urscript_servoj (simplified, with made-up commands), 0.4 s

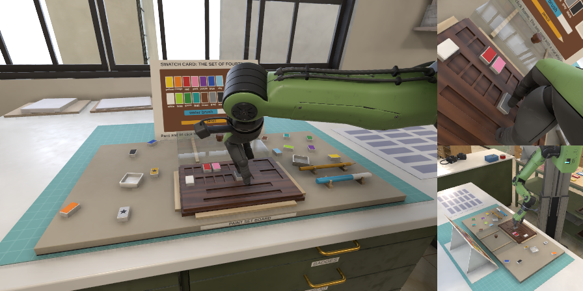R joints -18 35 113 -92 64, 308 -402 63, -26 -4 -96, 54 -84 -11, 21, tips 15 21 125, 14 71 125, 7 43 73, -10 41 65. Torso joints 885. Camera 213 6 337, 32 -84 -44, -93 -36 1
servoj([-0.3170, 0.6133, 1.9806, -1.6058, 1.1202])
rq_move(199)
set_thumb([0.015, 0.021, 0.125])
set_index([0.014, 0.071, 0.125])
set_middle([0.007, 0.043, 0.073])
set_ring([-0.010, 0.041, 0.065])
set_torso([0.885])

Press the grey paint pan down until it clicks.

servoj([-0.3164, 0.6178, 1.9780, -1.6035, 1.1207])
rq_move(198)
set_index([0.015, 0.072, 0.125])
set_middle([0.007, 0.043, 0.074])
